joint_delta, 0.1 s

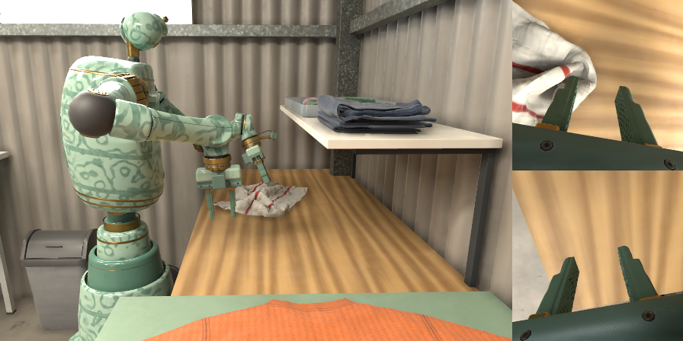R joints 113 99 -122 131 -132 90 -76, 319 -422 891, 7 -1 -100, 99 -10 7, 43. L joints 56 -4 -58 87 63 -106 -94, 505 -115 890, 34 -32 -88, -26 -94 23, 40. Torso joints 304. Base. Camera 225 -1365 1229, 18 96 -23, 98 -19 0

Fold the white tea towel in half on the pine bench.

L502500501502504493504500 B500500500
